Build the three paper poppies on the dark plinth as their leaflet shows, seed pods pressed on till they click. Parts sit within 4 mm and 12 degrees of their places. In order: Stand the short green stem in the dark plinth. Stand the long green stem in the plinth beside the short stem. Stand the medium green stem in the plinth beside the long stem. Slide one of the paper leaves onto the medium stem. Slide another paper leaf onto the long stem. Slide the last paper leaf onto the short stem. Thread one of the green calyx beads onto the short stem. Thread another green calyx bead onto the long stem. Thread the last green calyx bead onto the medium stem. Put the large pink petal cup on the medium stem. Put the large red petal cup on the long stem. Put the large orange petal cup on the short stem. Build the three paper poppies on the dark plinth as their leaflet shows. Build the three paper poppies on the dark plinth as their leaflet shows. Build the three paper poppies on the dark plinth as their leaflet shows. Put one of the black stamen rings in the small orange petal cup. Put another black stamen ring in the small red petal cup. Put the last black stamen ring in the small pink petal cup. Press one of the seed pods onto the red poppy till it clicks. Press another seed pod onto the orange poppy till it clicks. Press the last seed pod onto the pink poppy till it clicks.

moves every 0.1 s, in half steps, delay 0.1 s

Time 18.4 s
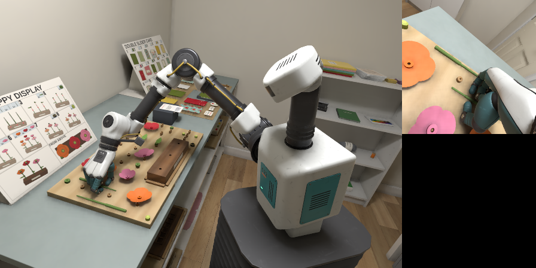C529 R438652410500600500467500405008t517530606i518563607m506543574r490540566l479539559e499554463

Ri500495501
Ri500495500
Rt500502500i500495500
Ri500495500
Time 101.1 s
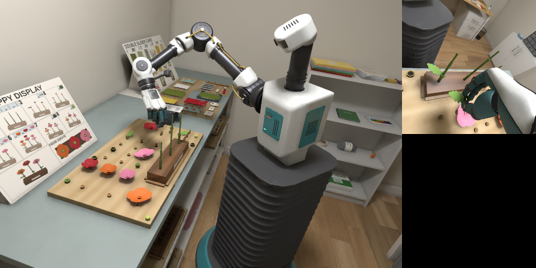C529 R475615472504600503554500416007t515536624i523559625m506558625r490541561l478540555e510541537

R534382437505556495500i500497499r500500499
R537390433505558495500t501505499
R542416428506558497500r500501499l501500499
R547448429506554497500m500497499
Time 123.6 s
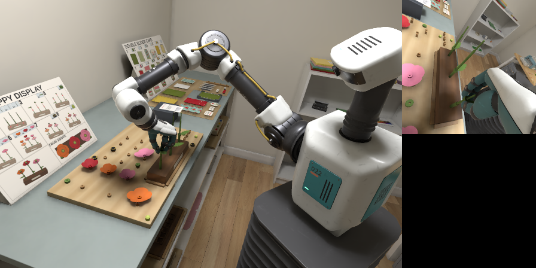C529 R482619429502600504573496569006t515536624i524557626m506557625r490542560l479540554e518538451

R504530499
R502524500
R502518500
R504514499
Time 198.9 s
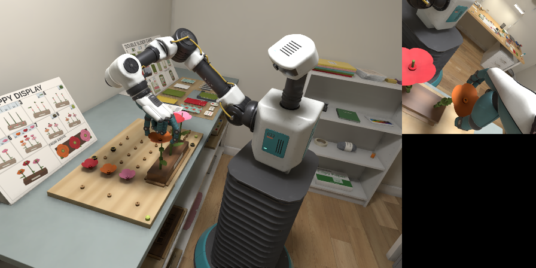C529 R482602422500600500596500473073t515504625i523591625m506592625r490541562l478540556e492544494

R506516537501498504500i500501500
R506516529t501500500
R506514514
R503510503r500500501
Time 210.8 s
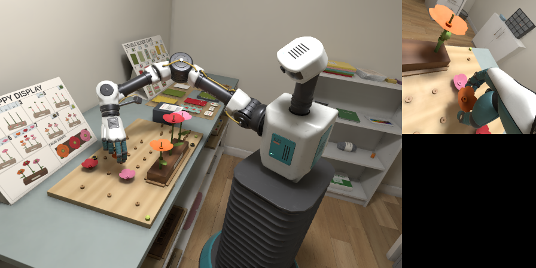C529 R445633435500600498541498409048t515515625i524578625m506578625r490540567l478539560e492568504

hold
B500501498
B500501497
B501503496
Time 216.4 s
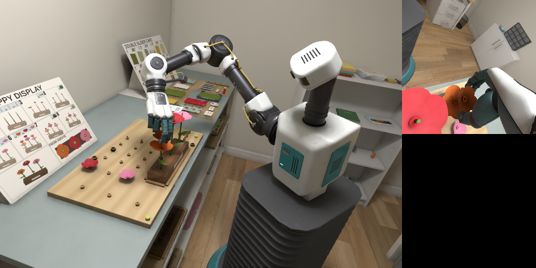C529 R482606429489599495542500409048t515515625i524578625m506578625r490540567l478539560e528549508

R504508497
R502504498
R502504500
hold
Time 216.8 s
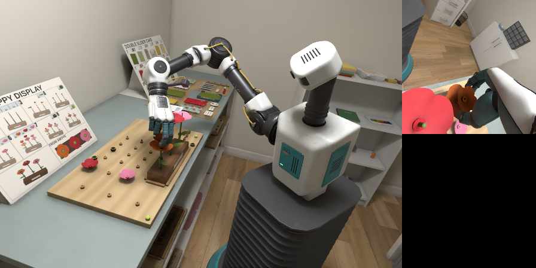C529 R482608429488599495542500409048t515515625i524578625m506578625r490540567l478539560e527550509

R504500499
hold
R502498500
hold
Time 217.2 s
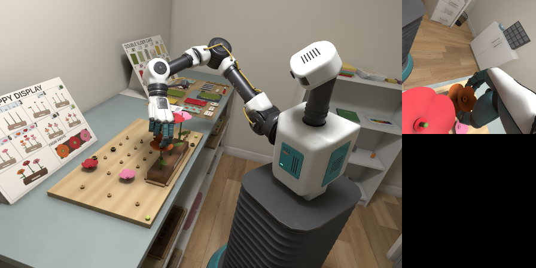C529 R482609429488599495542500409048t515515625i524578625m506578625r490540567l478539560e527551509

hold
hold
hold
hold
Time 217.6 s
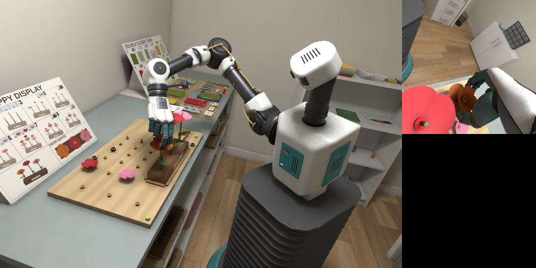C529 R482609429488599495542500409048t515515625i524578625m506578625r490540567l478539560e527551509

hold
R504502499
R504506499
hold
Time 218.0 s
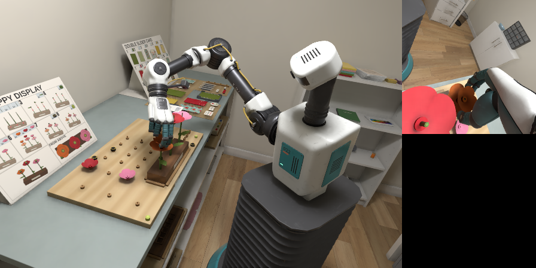C529 R482610429488599495542500409048t515515625i524578625m506578625r490540567l478539560e527551509

R502500500
hold
hold
Rt500494500i500506500m500506500
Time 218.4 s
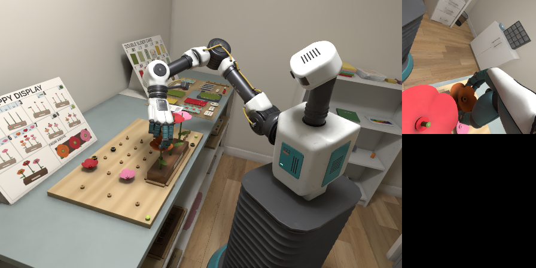C529 R482611429488599495542500409048t515515625i524578625m506578625r490540567l478539560e527551510

Rt500492500i500507500m500508500
Ri500506500
hold
hold
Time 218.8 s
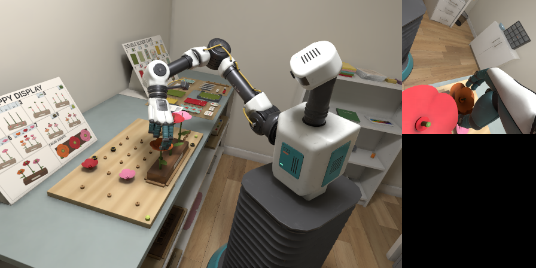C529 R482611429488599495542500409062t515508625i524585625m506586625r490540567l478539560e527551510

hold
hold
R504496499
hold
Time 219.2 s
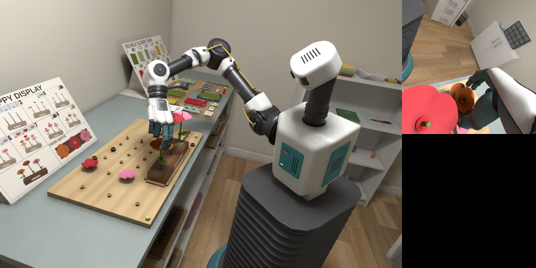C529 R482611429488599495542500409063t515508625i524585625m506586625r490540567l478539560e527551510

R504490499
R504482499
R504466499
R504454499
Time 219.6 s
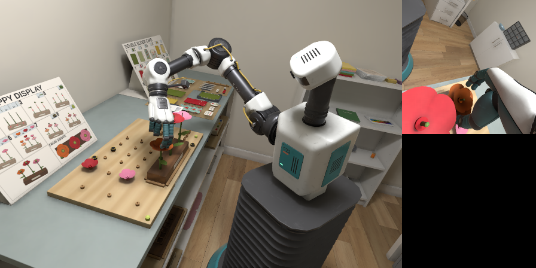C529 R482608429488599495542500409063t515508625i524585625m506586625r490540567l478539560e527551510

R504464499
hold
R502496500
hold
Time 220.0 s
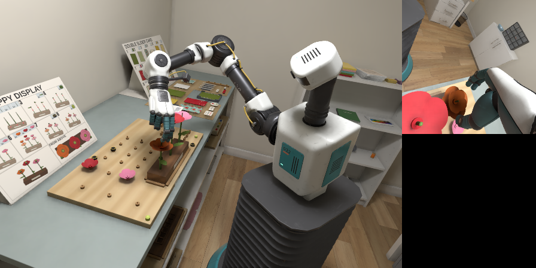C529 R482603429488599495542500409063t515508625i524585625m506586625r490540567l478539560e529548509

hold
hold
R479498497498514498500t500501500m500499500
R453502494498530498500
R427514494497546496500
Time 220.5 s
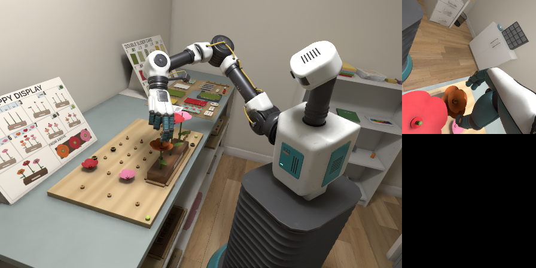C529 R481603429488599495539500408063t515508625i524585625m506586625r490540567l478539560e529548508

R411524496499556494500
R401536501499562494500
R400544505501564496500
R402548507501564496500
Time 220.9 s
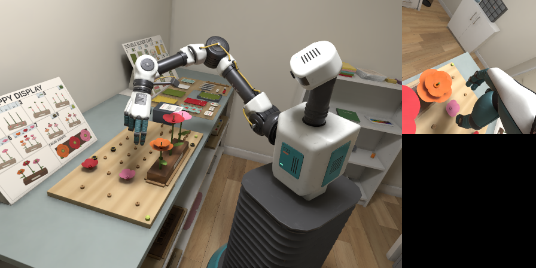C529 R463609429491600498502498400062t515508625i524585625m506585625r490540567l478539560e523549504

R402550509501564496500
R403552511500564498500
R405554511500564498500
R407556510500564498500
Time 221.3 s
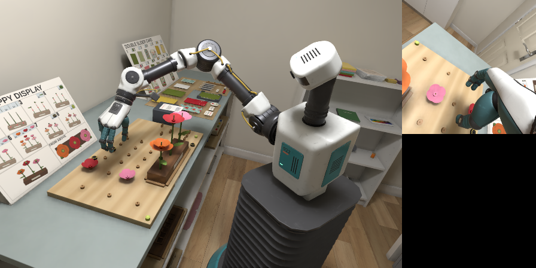C529 R442620431496600501458499409062t515508625i524585625m506585625r490540567l478539560e516552496

R413556510500564498500
R427552510498558500500
R444546507496550501500
R466540504498536498500
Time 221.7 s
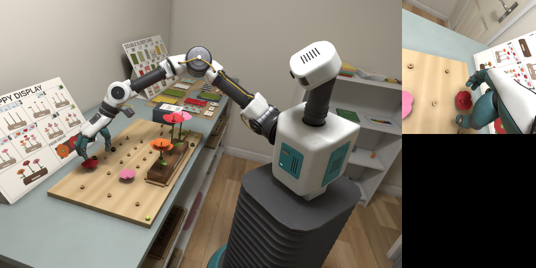C529 R424632433499600502423500436062t515508625i524586625m506585625r490540567l478539560e508557485

R486532502498520498500
R498516500500508502500
hold
hold
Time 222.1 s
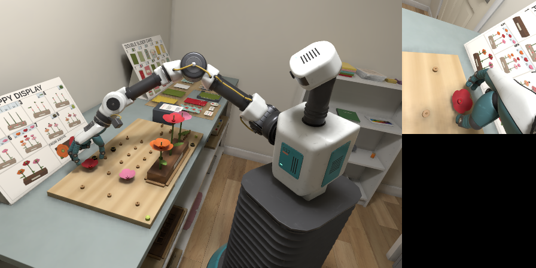C529 R419639434501600500413500451062t515508625i524586625m506585625r490540567l478539560e505560481

R504496497500500500500
hold
R504496499
R504496499
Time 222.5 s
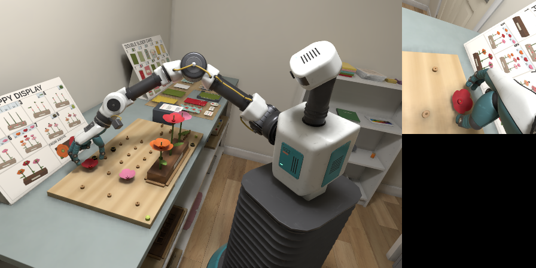C529 R419639433500600500413500451062t515508625i524586625m506585625r490540567l478539560e505560480

R504508499
R504522499
R504526499500502500500
R502518500
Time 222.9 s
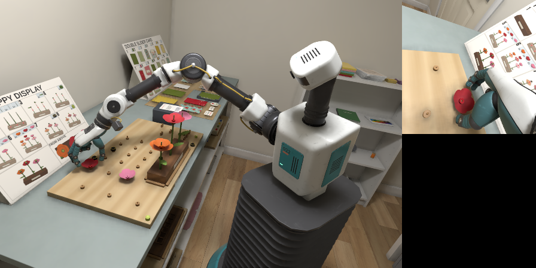C529 R419642433500600500413500451062t515508625i524586625m506585625r490540567l478539560e504561480

hold
hold
hold
R504496499
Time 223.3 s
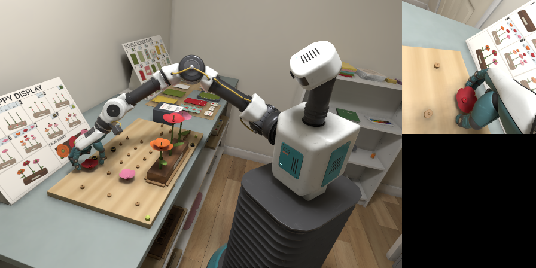C529 R418645433500600500412500452062t515508625i524586625m506585625r490540567l478539560e503562480

Rt500504500i500495500m500495500
hold
Rt500504500i500495500m500495500
Rt500504500i500496500m500497500
Rt500500499i500499500m500499500
Rt500502500i500498500m500499500r500501498l501500498
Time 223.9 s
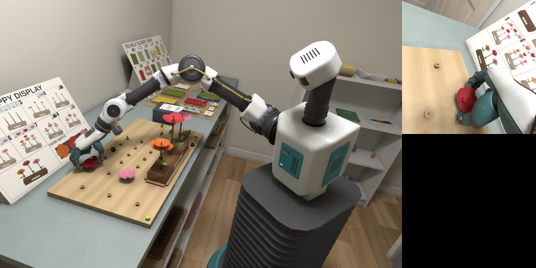C529 R418645433500600500412500452051t515513624i524579625m506579625r490540566l478539560e503562480

Rt500502500i500499500r499500500l501500500
Rt500503500i500498500m500499500r500500499l500500499
Rt499500500i500499500r500500501l500500501
Rt499500500i500501500
Ri500501500
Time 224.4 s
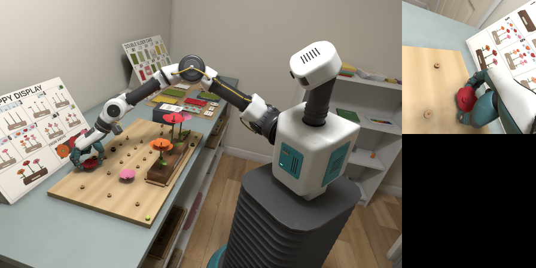C529 R418645433500600500412500452048t515515624i524577625m506578625r490540566l479539559e503562480

hold
hold
R506472499500498500500
R510446501500494500500
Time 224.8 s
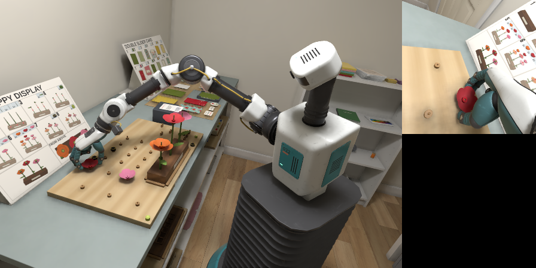C529 R419645433500600500413500452048t515515624i524578625m506578625r490540566l479539560e503562480

R527426505502478500500
R548424510504462499500
R571416515504450497500
R589410520501442496500
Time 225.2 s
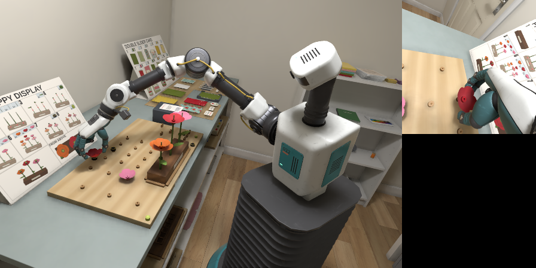C529 R425631435500600502423501436048t514515624i524578625m506578625r490540566l479539560e508557485

R600410523501438494500t501500500
R604414523499438494500
R606418522499440494500
R606418524499440496500
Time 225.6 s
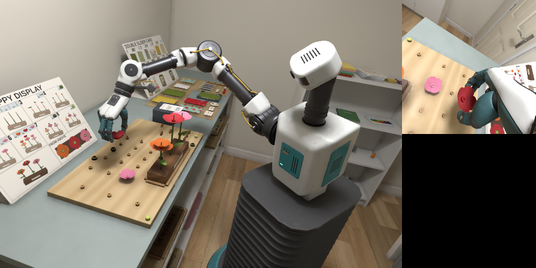C529 R445613440501600503457503410048t515515624i524578625m506578625r490540566l479539560e518553500

R608420526499440496500
R611422528497438496500
R613428527497436496500
R611432528497434496500
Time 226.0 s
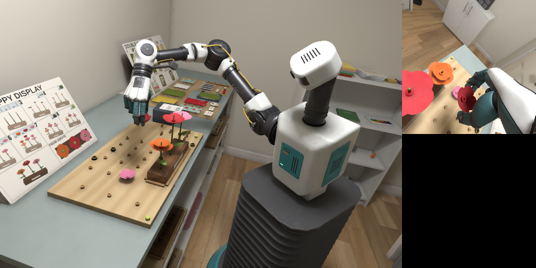C529 R467597445501600502499502400048t515515624i524578625m506578625r490540566l479539560e527553511

R600442525498436498500
R582456521498442500500
R554474515498456500500
R529490508498472498500
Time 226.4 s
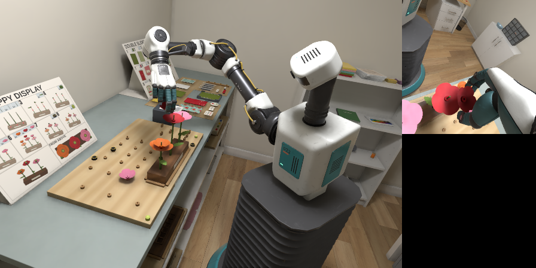C529 R485587450499600501541501409048t515515624i524578625m506578625r490540566l479539560e533552516

R512498502
hold
hold
hold
R510504503495502509500
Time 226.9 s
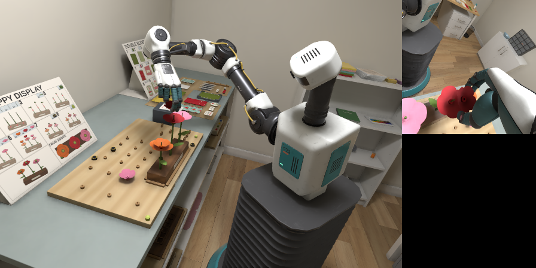C529 R487587451500600500548500412048t515515624i524578625m506578625r490540566l479539560e533552516

R515512508488504518500
R518516512485504522500
R517516508487504520500
R512516500492502513500
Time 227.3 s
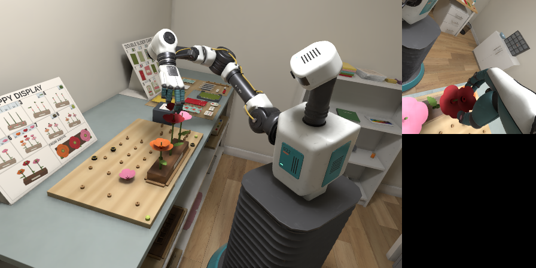C529 R489589452490599493546498411048t515515624i524578625m506578625r490540566l479539560e534563524

R506512497
R502508498
R504504497
R504502499
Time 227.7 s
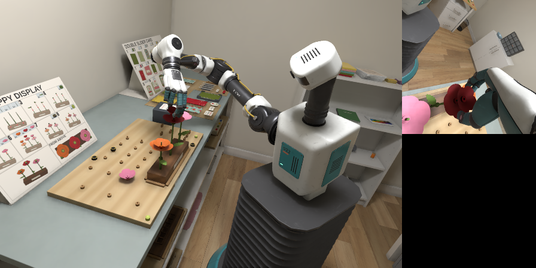C529 R489593452484598490546498411048t515515624i524578625m506578625r490540566l479539560e533574528

R502502500
R502502500
hold
hold
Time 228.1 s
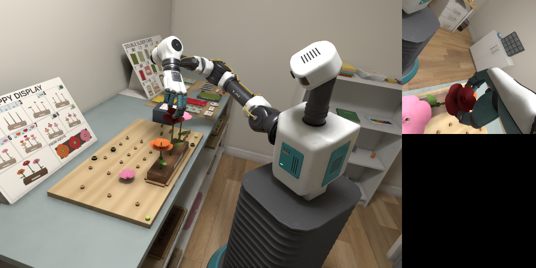C529 R489594452485598490546498411048t515515624i524578625m506578625r490540566l479539560e533575528

hold
R502502500
R502506498
R502506498
